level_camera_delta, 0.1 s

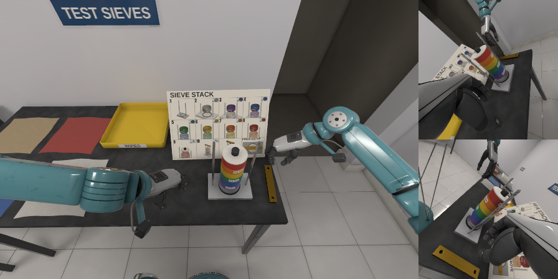R 237 507 353, 0 100 0, -98 0 21, 19, tips 15 30 125, 21 64 125, 4 63 125. L -104 485 218, 0 100 0, -63 0 -78, 48, tips 15 -15 125, 21 -79 125, 4 -78 125. Base. Head 0 48. Camera 1447, 0 74 67, 100 0 0

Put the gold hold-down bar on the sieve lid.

R502515500500498501521t500489500i500510501m500511500 L500500500500500500501t500500500i500499500m500500500 B500500500
